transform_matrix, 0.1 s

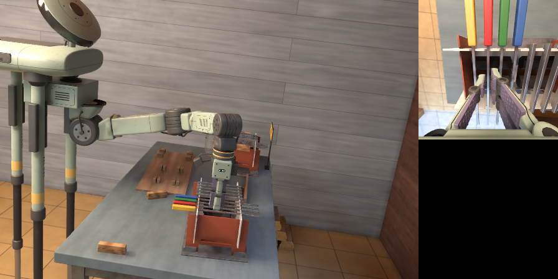R 766 -317 145, -1 0 -100, -8 100 1, 11. Base. Camera 815 -1494 659, -8 96 -26, 99 11 11
matrix: -0.996 -0.083 -0.006 0.766 -0.083 0.997 0.005 -0.317 0.005 0.005 -1.000 0.145; gripper: 0.011
base: 0.000 0.000 0.000

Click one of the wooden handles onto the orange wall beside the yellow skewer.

matrix: -0.991 -0.135 -0.006 0.753 -0.135 0.991 0.004 -0.323 0.005 0.005 -1.000 0.167
